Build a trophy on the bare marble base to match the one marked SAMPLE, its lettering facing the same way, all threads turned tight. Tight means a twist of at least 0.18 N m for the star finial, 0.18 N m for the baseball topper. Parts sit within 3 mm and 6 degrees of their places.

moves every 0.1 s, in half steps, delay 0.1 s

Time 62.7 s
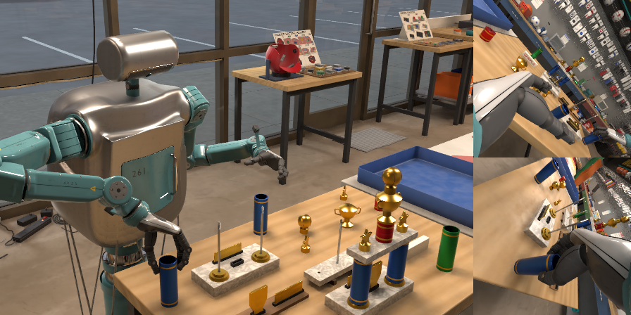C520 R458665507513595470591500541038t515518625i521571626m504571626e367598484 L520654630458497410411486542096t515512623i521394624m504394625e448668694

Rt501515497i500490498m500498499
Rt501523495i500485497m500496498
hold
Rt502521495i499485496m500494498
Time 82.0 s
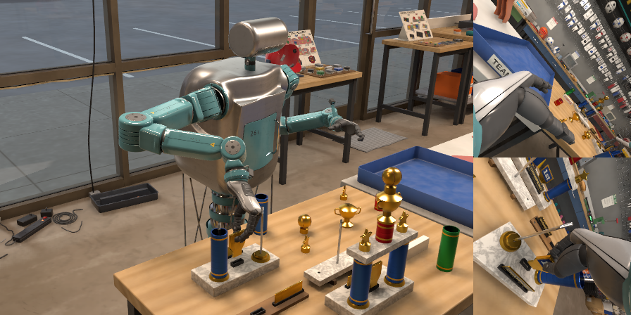C520 R500663537470593477562501422001t515538624i521554625m505555625e428608584 L603654724461497408409486539096t515512623i521394624m504394625e529667786

hold
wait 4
R500502500
R501506502498502501500
R501510502496502500500
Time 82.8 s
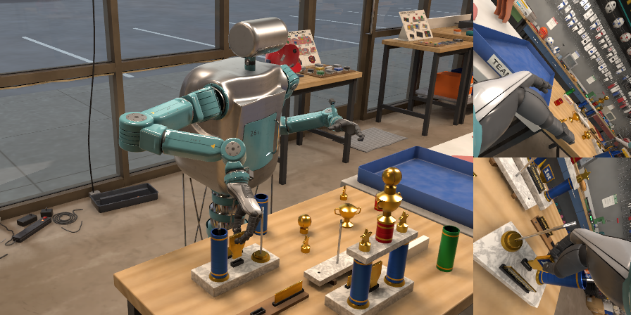C520 R500664537470593478562501422001t515538624i521554625m505555625e428608584 L603654724461497408409486539096t515512623i521394624m504394625e529667786

R502510499496500500500
R500510500
R500510500
R500510500
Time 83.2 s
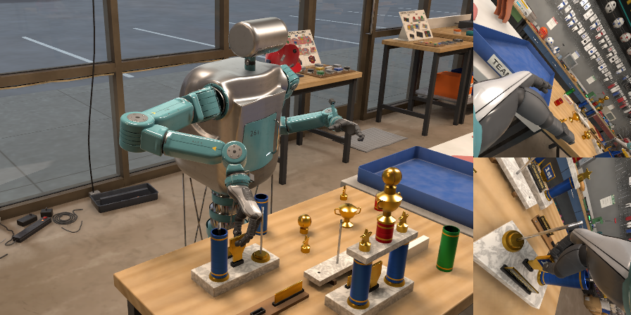C520 R500666537469592476562500421001t515538624i521554625m505555625e429608583 L603654724461497408409486539096t515512623i521394624m504394625e529667786

R500510500
R500510500
R500510500
R500508500
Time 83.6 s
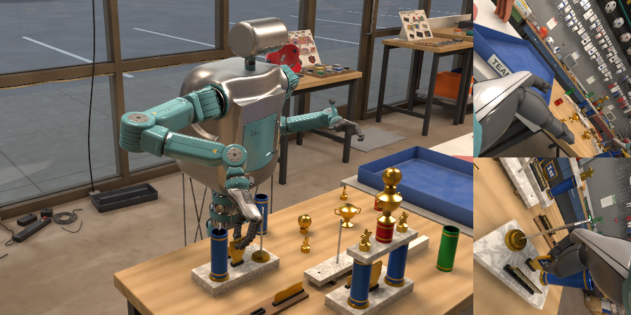C520 R500668537469592476562500421001t515538624i521554625m505555625e429608583 L603654724461497408409486539096t515512623i521394624m504394625e529667786

hold
hold
Rt502511496i500492497
Rt500504499i500497499m500499499
Rt500499500i500501500m500501500
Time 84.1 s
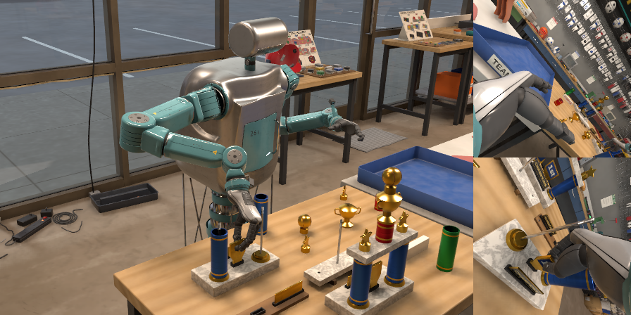C520 R500669537469592476562500421001t515538624i521554625m505555625e429608583 L603654724461497408409486539096t515512623i521394624m504394625e529667786

Rt500499500m500501500
Rt500498500i499502500m500502500
Rt500498500i500502500m500503500
Rt500495500i500507500m500506500
Rt500494500i500508500m500507500
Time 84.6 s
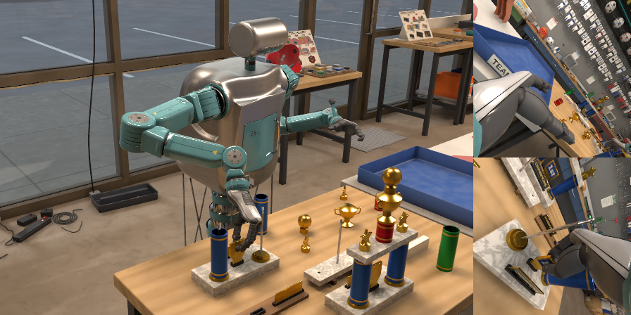C520 R500669537469592476562500421006t515535625i521556626m505557625e429608583 L603654724461497408409486539096t515512623i521394624m504394625e529667786

hold
hold
hold
hold
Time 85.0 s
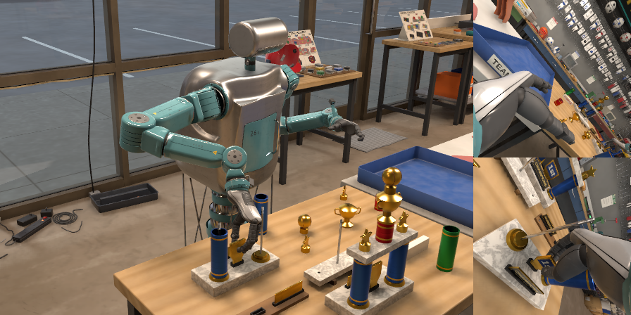C520 R500669537469592476562500421020t515530625i521564626m505564625e429608583 L603654724461497408409486539096t515512623i521394624m504394625e529667786

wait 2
R506482503t500495500i500505500m500505500
R512464510t500489500i500510500m499510500
R514452511500494500500t500485500i500515500m500515500
R513446511502488499500t500487500i500512500m500512500
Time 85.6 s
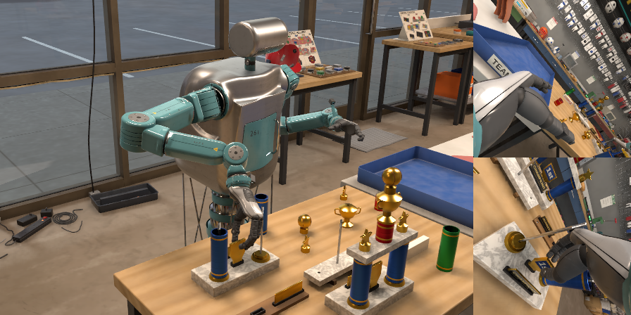C520 R501665538469592476562500421028t515525625i521569626m504569625e430608583 L603654724461497408409486539096t515512623i521394624m504394625e529667786

R508438507506480499500
R505432504510472497500
R503430505510468497500
R504428507510466497500
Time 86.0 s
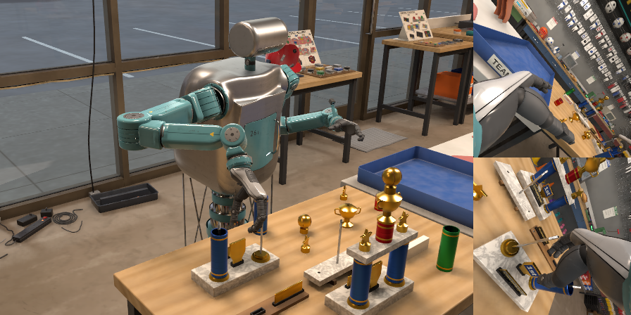C520 R503652540474593475572502431052t515513625i521580626m504580625e427608585 L603654724461497408409486539096t515512623i521394624m504394625e529667786

R504426507510464497500
R503426510510464497500
R504428512508464498500
R505428513506464499500
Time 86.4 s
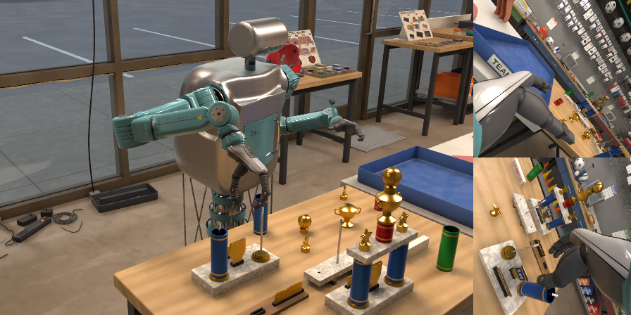C520 R504637542483596476588504453053t515512625i521581626m504581625e425608586 L603654724461497408409486539096t515512623i521394624m504394625e529667786

R505430518505464497500
R506434524505464497500
R507446535505466497500
R508462546504466498500
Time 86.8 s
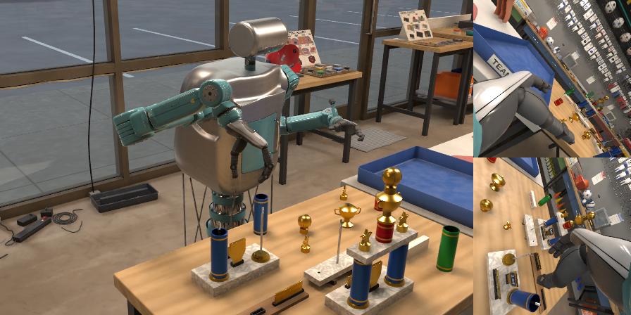C520 R506622546491597476598504478053t515512625i521581626m504581625e427605584 L603654724461497408409486539096t515512623i521394624m504394625e529667786

R506492555504466498500
R504520561504464498500
R504536561503464496500
R503542559503464496500e481526516
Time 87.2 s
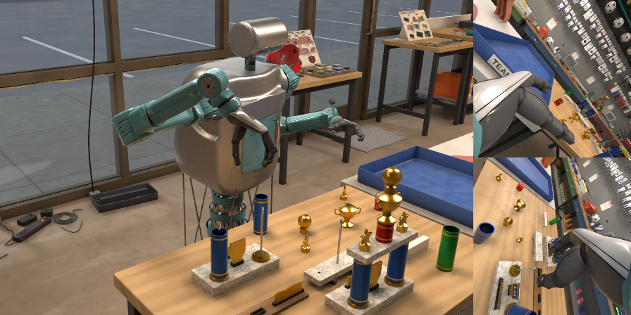C520 R507619557499597477600502504053t515512625i521581626m504581625e426605585 L603654724461497408409486539096t515512623i521394624m504394625e529667786

R503544559501464497500e483528515
R505542558500464496500e486526516
R504542561500464496500
R504544561498462496500
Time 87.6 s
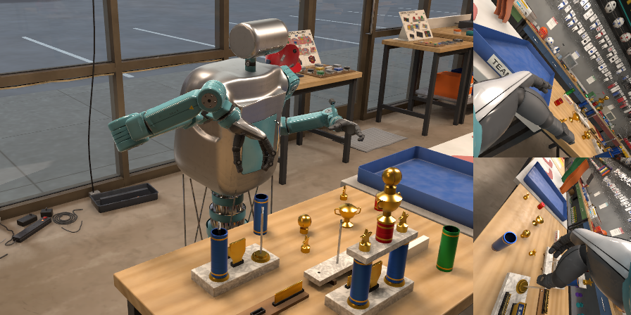C520 R508628570507597478595500531053t515512625i521581626m504581625e422611589 L603653724461497408409486539096t515512623i521394624m504394625e529668786

R503546559496464497500
R504546556496464497500
R502550553498464496500
R501554546496464497500
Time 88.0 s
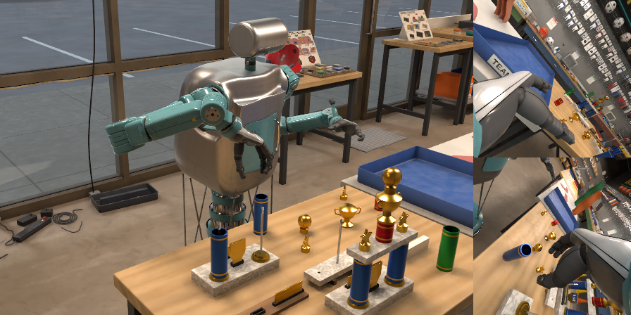C520 R510638583516596478583499556053t515512625i521581626m504581625e419614592 L603654724461497408409486539096t515512623i521394624m504394625e529668786

R500560536495466496500e496514509
R500560527495468496500
R501548515495474496500
R501536506495482498500
